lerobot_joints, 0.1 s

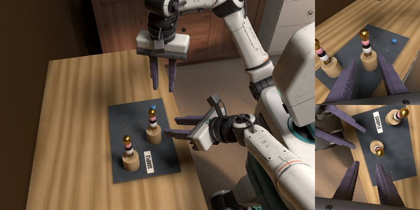R joints 155 31 -123 80 -40 108 153, 400 -216 259, 1 0 -100, 92 -40 1, 35. L joints 144 10 -107 123 69 -39 93, 382 -153 141, 56 -61 -57, -74 -68 0, 46. Torso joints 204. Base. Camera 490 364 807, -8 -68 -73, -99 16 -4
{"right_j1.pos": 155.0, "right_j2.pos": 31.3, "right_j3.pos": -122.6, "right_j4.pos": 79.7, "right_j5.pos": -40.1, "right_j6.pos": 107.6, "right_j7.pos": 153.5, "right_grip.pos": 27, "left_j1.pos": 144.3, "left_j2.pos": 9.9, "left_j3.pos": -107.0, "left_j4.pos": 123.1, "left_j5.pos": 68.8, "left_j6.pos": -38.6, "left_j7.pos": 92.7, "left_grip.pos": 36, "t1.pos": 204.0, "forward.pos": 0.0, "left.pos": 0.0, "turn_left.pos": 0.0}

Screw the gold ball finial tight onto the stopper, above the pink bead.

{"done": true}
